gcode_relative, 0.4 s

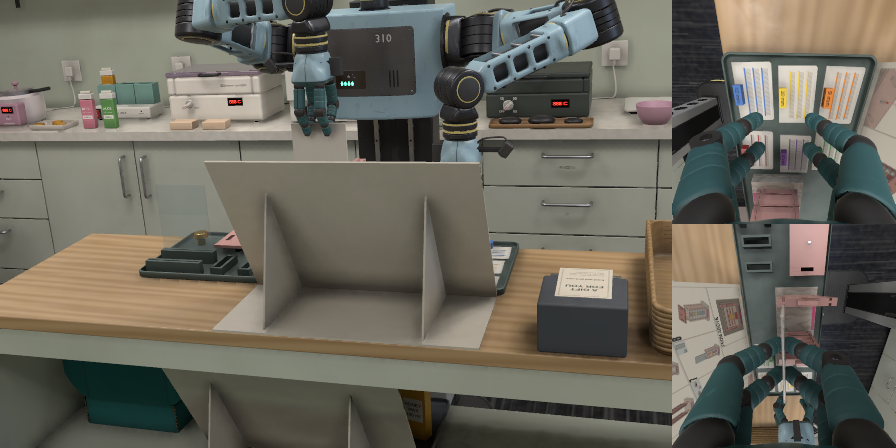R 460 -2 259, 0 0 -100, -100 1 0, 0, tips 19 -6 130, 19 5 131, -19 6 130, -19 -6 131. L 436 248 101, 0 0 -100, 100 1 0, 43, tips 19 29 131, 19 -30 131, -19 -29 131, -19 30 131. Base. Camera 1896 513 555, -90 -31 -30, -30 95 -7

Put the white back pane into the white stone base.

T1 G91 G1 X-0.4 Y-0.3 Z-50.9 A0.0 B0.0 C0.0 S0.6
T2 G91 G1 X0.0 Y0.0 Z0.0 A0.0 B0.0 C0.0 S43.1
